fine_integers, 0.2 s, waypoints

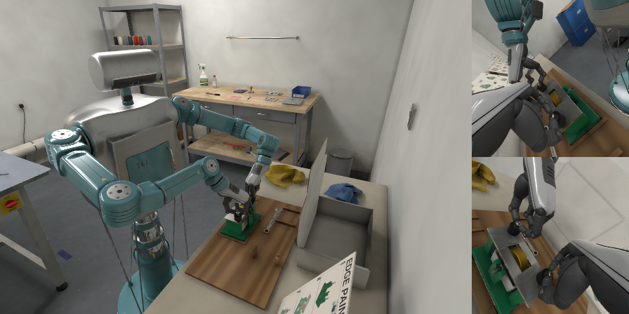R 483 72 113, 0 0 -100, 89 45 0, 7, tips 17 30 107, 18 60 109, 7 43 66. L 468 193 115, -1 1 -100, -11 99 1, 6, tips 17 -31 107, 18 -60 107, 7 -43 65. Base. Camera 906 -539 721, -52 73 -45, 82 57 -2
48261,7153,11315,16515,26707,-77,685,1720,2995,10684,1787,6026,10895,664,4333,6614,46812,19292,11509,1731,-31318,-106,609,1729,-3065,10705,1816,-6030,10750,669,-4318,6457,0,0,0

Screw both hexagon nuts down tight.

48262,7317,11409,10407,29644,14,766,1719,3053,10627,1760,6148,10892,664,4333,6864,46739,19427,11502,8434,-30250,-64,623,1723,-3117,10621,1713,-6192,10750,669,-4318,6907,-10,10,0
